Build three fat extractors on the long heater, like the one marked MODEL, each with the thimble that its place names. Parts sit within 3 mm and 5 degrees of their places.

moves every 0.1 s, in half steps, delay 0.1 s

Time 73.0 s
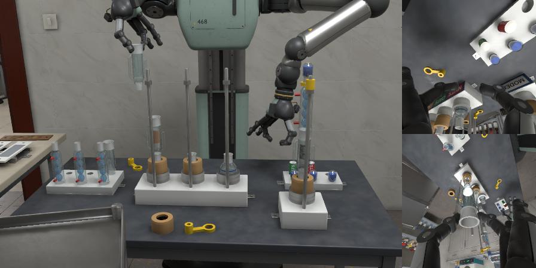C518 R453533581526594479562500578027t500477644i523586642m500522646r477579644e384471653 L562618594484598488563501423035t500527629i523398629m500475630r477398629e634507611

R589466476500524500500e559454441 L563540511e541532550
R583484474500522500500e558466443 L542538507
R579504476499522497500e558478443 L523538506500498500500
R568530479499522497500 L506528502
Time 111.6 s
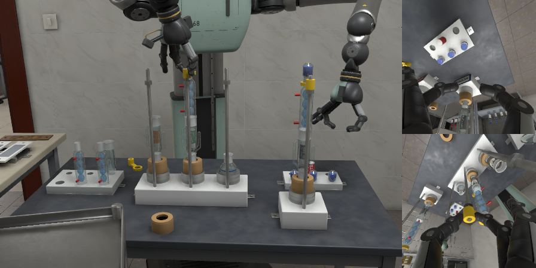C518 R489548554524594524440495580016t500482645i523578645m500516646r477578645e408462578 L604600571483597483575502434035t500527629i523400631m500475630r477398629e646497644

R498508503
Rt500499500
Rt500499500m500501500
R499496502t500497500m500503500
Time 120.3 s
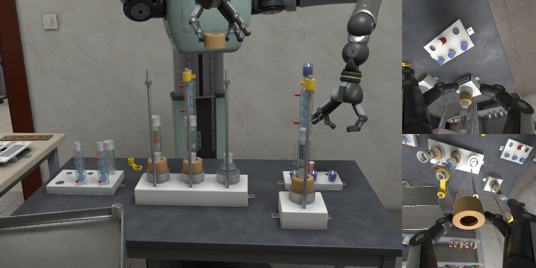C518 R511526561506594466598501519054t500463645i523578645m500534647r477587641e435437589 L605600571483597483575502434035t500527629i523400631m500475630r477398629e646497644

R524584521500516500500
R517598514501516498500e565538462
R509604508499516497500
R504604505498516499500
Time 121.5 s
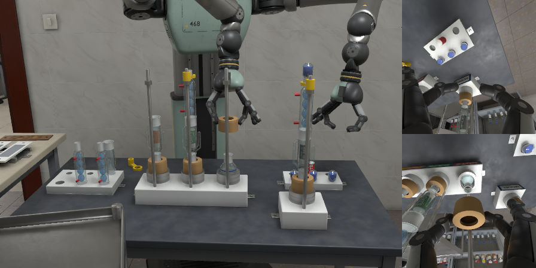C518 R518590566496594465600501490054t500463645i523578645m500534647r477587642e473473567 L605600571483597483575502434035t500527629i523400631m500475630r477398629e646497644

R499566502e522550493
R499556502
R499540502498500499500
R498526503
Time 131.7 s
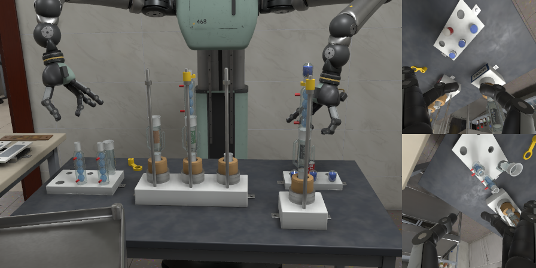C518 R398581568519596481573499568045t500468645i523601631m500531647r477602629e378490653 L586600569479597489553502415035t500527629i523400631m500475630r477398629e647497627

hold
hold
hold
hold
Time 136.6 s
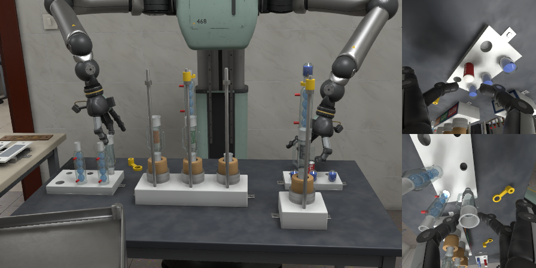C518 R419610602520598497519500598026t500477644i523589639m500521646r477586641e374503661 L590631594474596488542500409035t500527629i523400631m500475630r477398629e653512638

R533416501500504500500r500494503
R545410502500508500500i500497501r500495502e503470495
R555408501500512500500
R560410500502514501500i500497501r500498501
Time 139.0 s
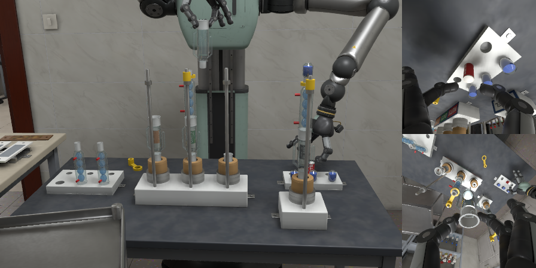C518 R502518575509598482589501545026t500477644i523578645m500521646r477578645e433441630 L590631594473596488542500409035t500527629i523400631m500475630r477398629e653512638

R544564474498522499500
R535582480498522499500
R528592488498520499500e539544457
R521598490498518499500e535548459
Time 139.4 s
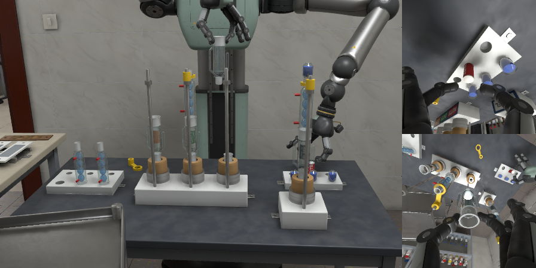C518 R513531569505598480595501530026t500477644i523578645m500521646r477578645e445447620 L590632594473596488542500409035t500527629i523400631m500475630r477398629e653512638

R513598495498516499500e527552460
R509596497498512499500e518562459
R506592499498508499500e514564461
R503582499e511554469
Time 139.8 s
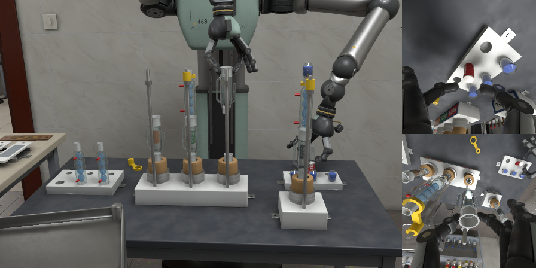C518 R517553566503598479598501518026t500477644i523578645m500521646r477578645e451459611 L590631594473596488542500409035t500527629i523400631m500475630r477398629e653512639

R500570500500502500500e511546476
R499560502500502500500e512540482
R501548503e509532487
R501538503e507524490
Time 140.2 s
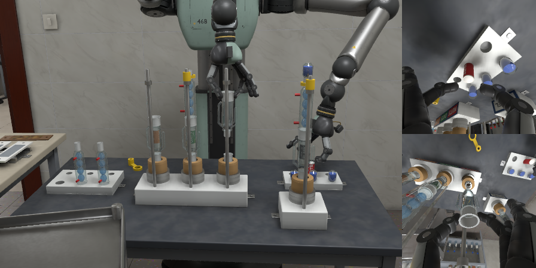C518 R517570566502598479599501516026t500477644i523578645m500521646r477578645e453469606 L590632594473596488542500409035t500527629i523400631m500475630r477398629e653512638

R499528502
R498522503
R498512503
R498506503
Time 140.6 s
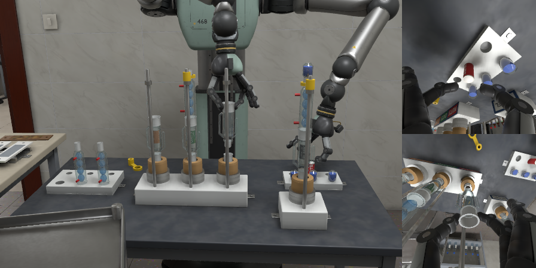C518 R518577566502598479599501516026t500477644i523578645m500521646r477578645e454473604 L590631594473596488542500409035t500527629i523400631m500475630r477398629e653512639

R498502503
R498502503
hold
hold
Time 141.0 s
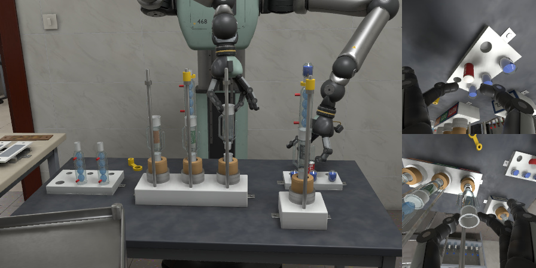C518 R518579566502598479599501516026t500477644i523578645m500521646r477578645e454474604 L590631594473596488542500409035t500527629i523400631m500475630r477398629e653512639

hold
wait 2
R496498502
hold
hold
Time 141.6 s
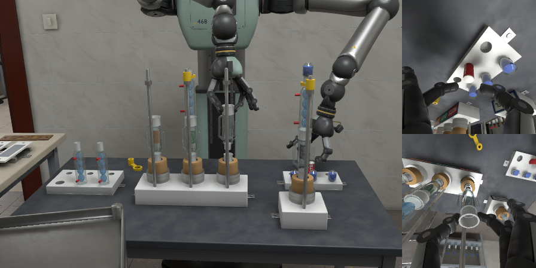C518 R517579566502598479599501516026t500477644i523578645m500521646r477578645e454474604 L590631594473596488542500409035t500527629i523400631m500475630r477398629e653512638

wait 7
R496504502 L496510502
R497510501499498497500 L495522504
R497512498 L495526504
R497512498 L496524502e493520493
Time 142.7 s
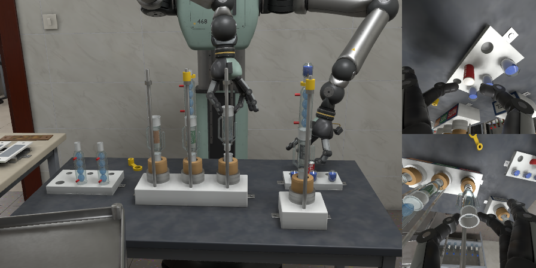C518 R517580566503598479599500516026t500477644i523578645m500521646r477578645e453475604 L590634594473596488542500409035t500527629i523400631m500475630r477398629e652514637

R497516501501500498500 L498516503
R498518503 L499508504
R498510503
hold
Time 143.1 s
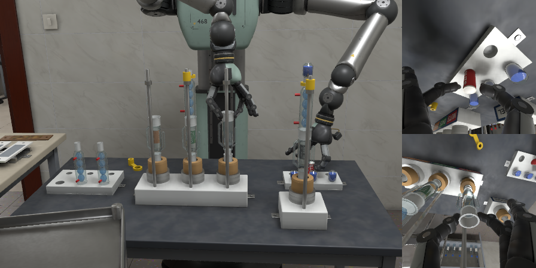C518 R517584565504598480599499517026t500477644i523578645m500521646r477578645e453478603 L589638594473596488542500409035t500527629i523400631m500475630r477398629e651516636

L499498502
hold
R499500502 Lt500498500i500498498m500502500
R498504503 Lt500495500m500505500
R498510503t500520492m500470486 Lt500491500m500508500
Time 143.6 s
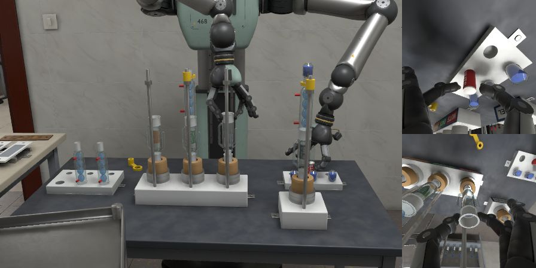C518 R517585565504598480599499516026t500477644i523578645m500521646r477578645e453478603 L589638594473596488542500409033t500526629i523400631m500476630r477398629e651516636

R498512503t500507498m500489497 Lt500491500m500505500
R498508503t500499500m500500501 Lt500498500m500505500
R498504503m500501500 Lt500499500m500504500
Rt500499500 Lt500501499m500504499
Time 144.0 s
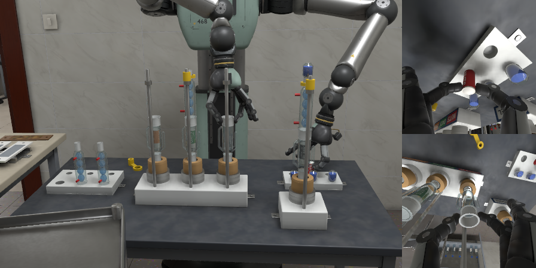C518 R517587565504598480599499516030t500476644i523578645m500523647r477578645e453480602 L589638594473596488542500409020t500520629i523400632m500482631r477398629e651516636

R498500503m500500499 Lt500494495i500500499m500512493r500503502
R499498502t500497500m500502500 L499494502t500488492i500503502m500520487r500506505
R499488502t500493500i500508496m500507500r500508496 L499488502t500488493i500505504r500506505
R498474503t500491500i500514492m500507500r500515491 L497478501t500487494i500505504m500519490r500506505
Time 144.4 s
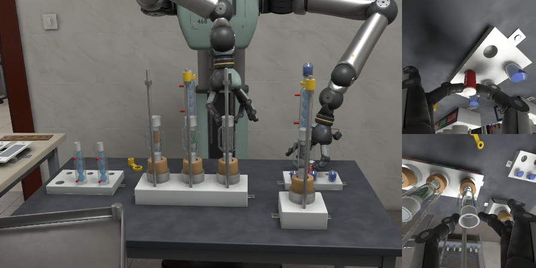C518 R517587565504598480599499516034t500474644i523578645m500525646r477578645e453480602 L589638594473596488542500409016t500519627i523405636m500485629r477402633e651516636

R497452505t500494500i500514492m500505500r500516490e498468511 L496460502t500488495i500503502m500518491r500506505
R496430502500498500500t500501501i500519487m500498501r500518487 L490442500t500490495i500502501m500517491r500507505
R495408504500494500500t500504501m500496501 L475432495t500491496i500502501m500515492r500506504
R491396506500490500500m500495500 L456428487t500493496i500504502m500513493
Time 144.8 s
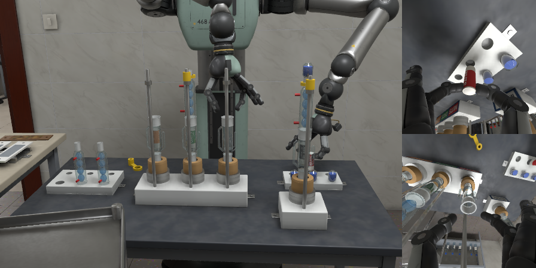C518 R517575565504598480598499518043t500468645i523598633m500529647r477598633e452474604 L588628594473596487543500410016t500518628i523410639m500485630r477409639e653513640

R487390505498482499500t500505500m500496500e476436532 L439426483t500494497i500505503m500511494r500504502
R481392506497476501500t500504499i500499500m500494498r500501500e472434537 L429426480501502498500t500495497i500506503m500510495r500504502
R470394509497470501500t500510497i500496503m500485495r500498502e463440540 L425424478t500495498i500505503m500509496r500504502
R461402515500466500500t500501500i500501500m500498500r500500501e452450542 L425424478t500496498i500504502r500505503
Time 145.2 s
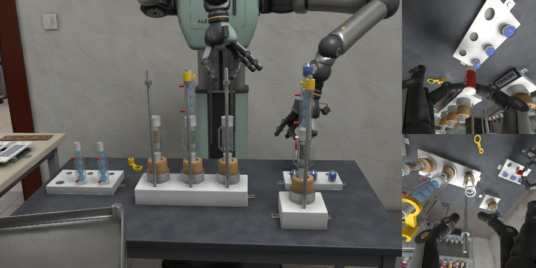C518 R514552566507597479595500532032t500473645i523601630m500523646r477603629e446460611 L575612589474596488542500409016t500519628i523416642m500485630r477415642e651510634

R447418517498466499500t500500501m500504502 L425426478i500504502m500508496r500505502e462468438
R434440518498466499500 L424426477i500502501
R423474520498468499500r500501499 L425428475t500495498i500502501r500502501
R414500523498468499500 L423428474500502500500r500503501
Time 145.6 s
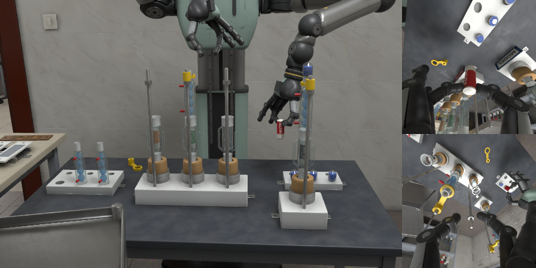C518 R502536570514597480583500555031t500475645i523602629m500523647r477602630e431451621 L559597584474596488542500409016t500519628i523420644m500485630r477420644e643503621

R411526524498466499500e414518533 L423430474
R410542526498464499500 L423430471i500501500
R413550525498464499500 L425434471
R412554522498462499500 L425438471
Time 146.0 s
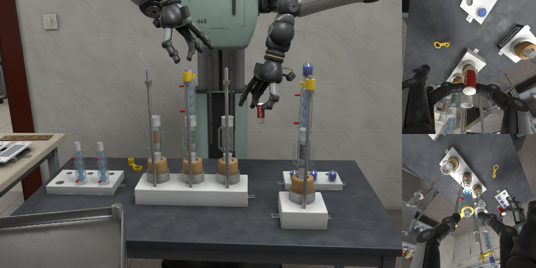C518 R483543575519597483566500575031t500475645i523602629m500524647r477603629e412455629 L542582577473596488541500409016t500519628i523421645m500485630r477423645e631496609

R412556520499462497500 L429440473i500501500
R413554518499464497500e441538537 L436448476
R413552518497462498500e447538539 L444456476
R414548516497462498500e447554534 L453466480
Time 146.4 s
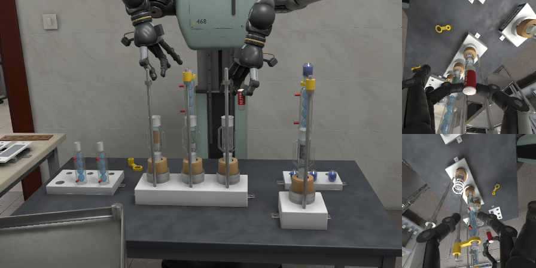C518 R464555578525596489542499591031t500475645i523602629m500524647r477603629e396464637 L527570570474596488541500409016t500519628i523422645m500485630r477423645e617489601

R413548513499464497500e450566527 L460482485
R410550511499462497500e459564525 L464496485
R408550510498462499500e468556522 L478510490
R409548508498462499500e477546516 L492520497
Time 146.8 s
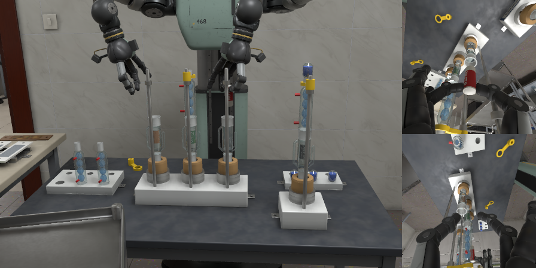C518 R444567581530595496515499599031t500475645i523602629m500524647r477603629e385477645 L519567566474596488541500409016t500519628i523422645m500485630r477423645e608486596

R411542507499464497500e488532507 L499516502
R411544507501464498500e494528498 L503512502
R409546506500466500500
R406548503498468499500 L503502502
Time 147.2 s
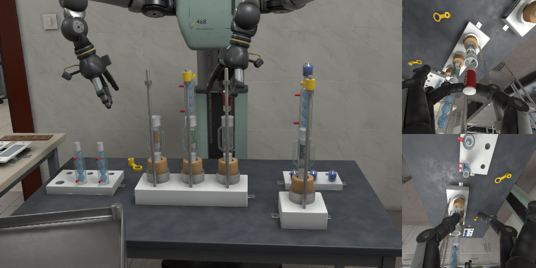C518 R424577583532595505487499599031t500475645i523602629m500524647r477603629e381485648 L518570566474596488541500409016t500519628i523422645m500485630r477423645e606488595

R407550502498474499500 L503500502
R413554503500482500500e506530477
R429556505500488500500e506534477
R446556504e506532480
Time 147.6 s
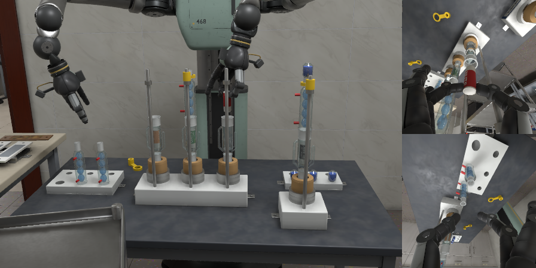C518 R404589583532594511471499596031t500475645i523602629m500524647r477603629e381490646 L518571566474596488541500409016t500519628i523422645m500485630r477423645e606489596

R467550502e508530481
R486540503e507530486
R498528503e508518488
R502520504e507508490
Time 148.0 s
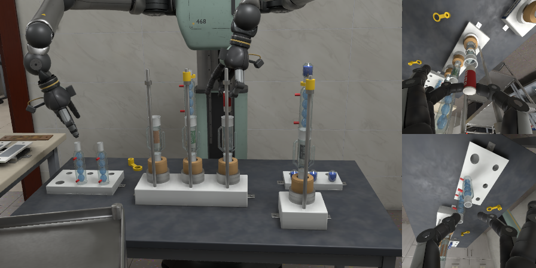C518 R397599584532594512469499595031t500475645i523602629m500524647r477603629e382497643 L518571566474596488541500409016t500519628i523422645m500485630r477423645e607489596

R502508501e506506492
R502502501
hold
hold
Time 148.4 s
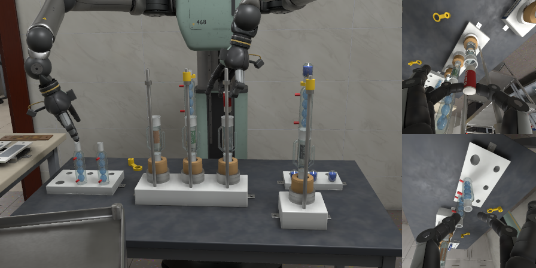C518 R397602584532594511469499595031t500475645i523602629m500524647r477603629e382498643 L518571566473596488541500409016t500519628i523422645m500485630r477423645e607489596

hold
hold
R503498502
R506498502 L503500502
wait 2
L503498502
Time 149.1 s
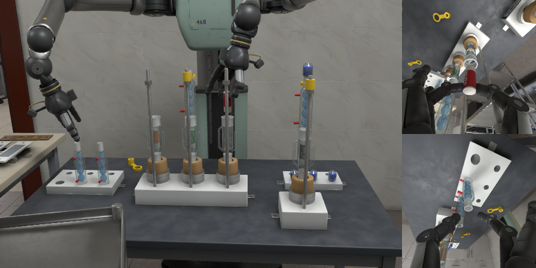C518 R397602584532594511469499595031t500475645i523602629m500524647r477603629e382498643 L518571566474596488541500409016t500519628i523422645m500485630r477423645e607489596

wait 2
R502510504 L502502501503500502500
R501524503t500502500m500498500 L499508502506500502500
R501530503t500505500m500495500 L499518502
R502530501t500508500m500491500e506528487 L501524503e495508497
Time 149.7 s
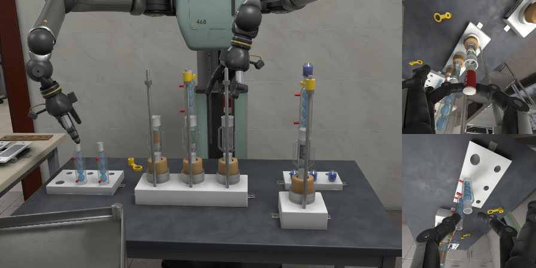C518 R397604584532594511469499595031t500475645i523602629m500524647r477603629e382499642 L518572566473596490541502409016t500519628i523422645m500485630r477423645e607490595

R503522502t500505500m500494500e504524491 L503530502
R502510504t500505500m500494500e505512493 L503536502
Rt500505500m500495500e502506494 L502542504
Rt500504498m500493497 L501536503499500502500
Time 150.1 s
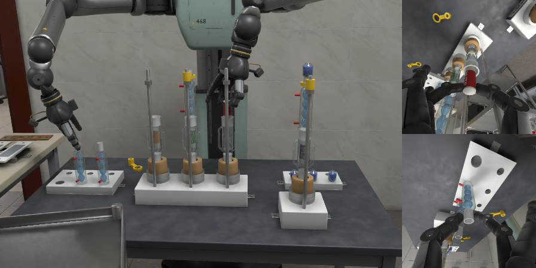C518 R397610584532594511469499595017t500481645i523602629m500516647r477603629e383503641 L518579566473596491541503409016t500519628i523422645m500485630r477423645e606492595

R502498501t500514494i500496504m500478490r500495504 L502526501
Rt500522489i500494505m500467481r500494505 L502512501
Rt500522489i500494505r500494505
Rt500523489i500494505m500468482r500494505
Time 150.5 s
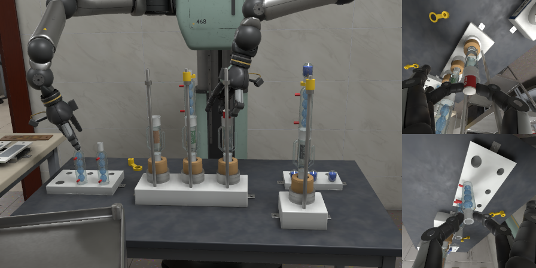C518 R397610584532594511469499595012t500483644i523600632m500513646r477599632e383504641 L518585566473596490541503409016t500519628i523422645m500485630r477423645e606496594

Ri500494505r500494505
Ri500493505m500467481r500493505
Rr500493504 Lt500496499m500509495
Rr500493504 L503498502
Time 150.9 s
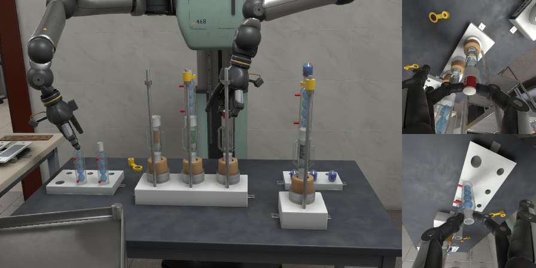C518 R397610584532594511469499595012t500484644i523592638m500513646r477592638e383504641 L518585566473596490541503409016t500519628i523422645m500485630r477423645e606496594

Ri500495503r500493504 L505498503
Ri500495503r500493504
Lm500507496
Ri500496502m500468482r500496502 Lt500498499m500503499
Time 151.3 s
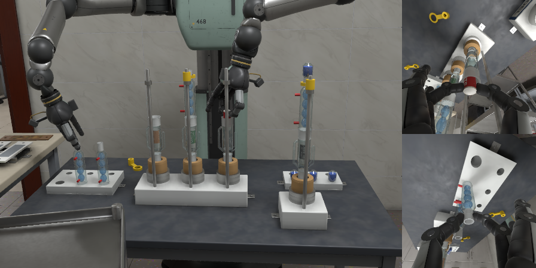C518 R397610584532594511469499595012t500484644i523587641m500513646r477584643e383504641 L518585566473596490541503409017t500520629i523422645m500485630r477423645e606496594

Lt500501500m500500501
Ri500497501r500497501 Lm500499500
Ri500497501 Lt500501500
Lt500501500m500499499
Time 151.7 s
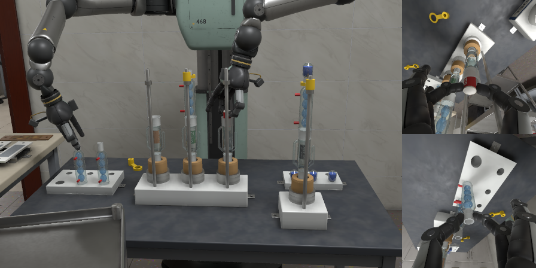C518 R397610584532594511469499595012t500484644i523582643m500513646r477579645e383504641 L518585566473596490541503409019t500521629i523422645m500484631r477423645e606496594

Ri500496501 Lt500503500i500498499m500497500r500498499
Lt500507500i500492496m500492500r500492496
Lt500507500i500487493m500492500r500484491
Lt500504500i500486492r500483490
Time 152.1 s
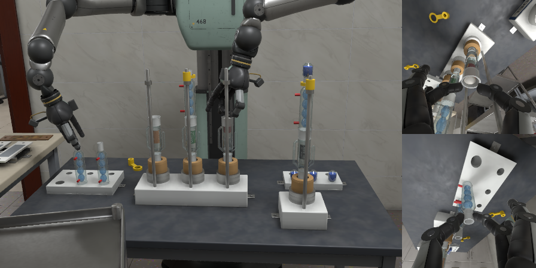C518 R397610584532594511469499595012t500484644i523578645m500513646r477578645e383504641 L518585566473596490541503409025t500523629i523420644m500480630r477421644e606496594

Li500487492r500488492
Li500490493r500491494
Li500491493r500493495
Lr500495496
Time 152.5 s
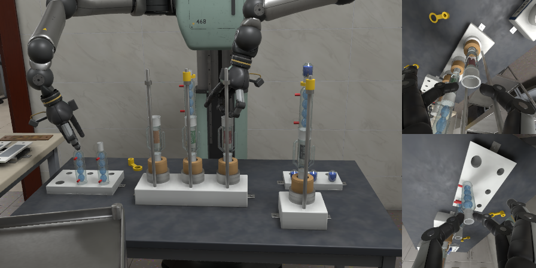C518 R397610584532594511469499595012t500484644i523577645m500513646r477578645e383504641 L518585566473596490541503409035t500527629i523404634m500475630r477403634e606496594

hold
Lr500499499
Li500499499r500497497
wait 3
R503492502 L503488502
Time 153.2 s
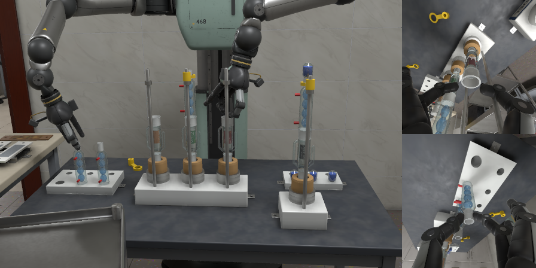C518 R397610584532594511469499595012t500484644i523577645m500513646r477578645e383504641 L518585566473596490541503409035t500528629i523398629m500475630r477400631e606496594

R503484502 L503478502
R502468501 L508468503
R502452501 L515464503t500502500m500498500
R503430502500504500500 L534474504500494500500t500505500m500494500
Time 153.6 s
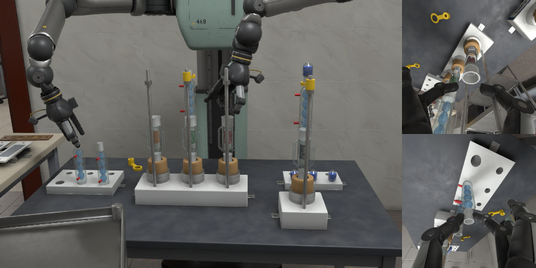C518 R397607584532594511469499595012t500484644i523577645m500513646r477578645e382502642 L519581566473596490541502409035t500528629i523397629m500475630r477400631e607494595

R508414503500510500500 L555488504500490500500t500508503m500491503
R513406502500520500500 L573500504499480502500t500511508m500489508
R519404501500526500500 L580508506499472502500t500512512m500492510e564506534
R520406499500532500500e490470529 L582516508499466502500t500509511m500494510e562508537
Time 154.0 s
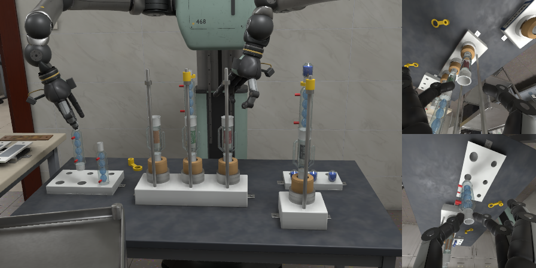C518 R398590584532594508477499597012t500484644i523577645m500513646r477578645e379496648 L529578567473595487549502413051t500534632i523397629m500466634r477400631e616494600

R524414500501536498500e492464529 L579516505498466503500m500495507
R530422499501536498500 L576520506499466502500
R537424496500536500500 L577524504497464501500m500498502
R541430497500536500500e498480518 L574526505497464501500
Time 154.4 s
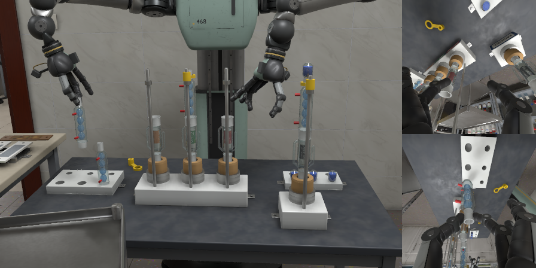C518 R404571583534594499503500600012t500484644i523577645m500513646r477578645e377490656 L546582568476595480569502428069t500544643i523397629m500458644r477400631e630496609

R547430496500538500500e500474514 L574528505497464501500
R552434494500538500500 L573528506497466501500t500500499
R557440495501538498500 L573530506497466501500t500501500
R561446493501536498500 L569530506497466501500t500501500
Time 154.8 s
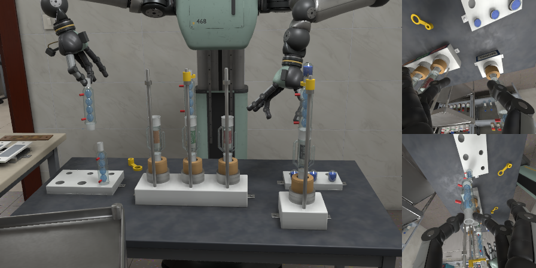C518 R413557581532594489531500595012t500484644i523577645m500513646r477578645e376486661 L562588568482594472586501449069t500544643i523397629m500457645r477400631e640500618

R563448492500536500500e510474490 L566530506497468501500
R566452492500536500500e513464487 L564530505497472501500
R569456491498538499500e515468481 L562530506497478501500
R572460491498538499500e519470472 L554526506499486502500
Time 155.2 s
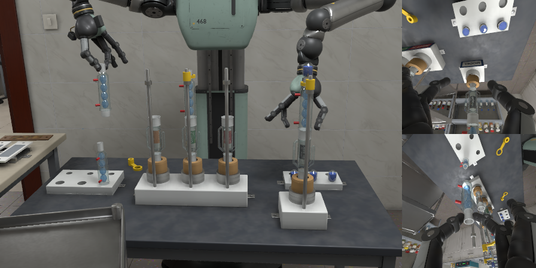C518 R426546578528594481556500583012t500484644i523577645m500513646r477578645e377481660 L577595569489594467596501470070t500545643i523397629m500457645r477400631e647504627

R571464492501536498500e524466465 L541518504500494500500
R572466491501536498500 L527514504
R572468491500534500500 L513506502498498499500
R572474491500530500500 L508502503
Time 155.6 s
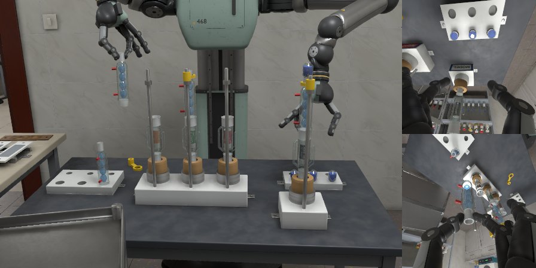C518 R442538576521594474577500564012t500484644i523577645m500513646r477578645e382474653 L586600570491594466597501477070t500545643i523397629m500457645r477400631e651505633

R569482491499524497500 L503500502500500500500
R561496493499518497500 L501498503
R551508493500512500500
R537518496500506500500e525490471
